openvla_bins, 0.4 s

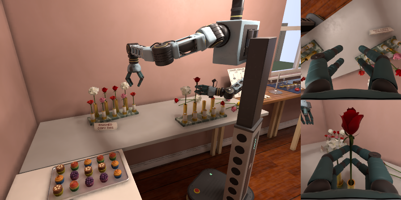R 347 -82 1326, -91 -16 39, 42 -33 84, 1, tips 19 -8 131, 19 9 132, -19 9 131, -19 -9 131. L -99 -105 1154, 3 93 35, -99 -2 13, 35, tips 18 25 131, 19 -26 131, -19 -25 131, -19 26 131. Base. Camera 1442, -3 -94 -35

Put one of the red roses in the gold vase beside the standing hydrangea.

129 168 143 128 128 128 0 128 128 128 128 128 128 128 128 128 128 128 128 128 128 128 128 128 128 81 128 128 128 128 128 128 128 128 128 128 128 128 128 128 128
